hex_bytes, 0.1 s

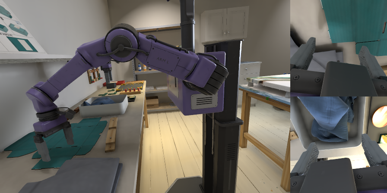R -283 140 1110, 0 100 0, -5 0 100, 94. L -351 300 489, 5 100 -4, 34 2 94, 94. Base. Camera 363, -2 25 97, 100 9 0

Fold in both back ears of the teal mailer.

8008008008008008000009028237C08228AE787000800800800
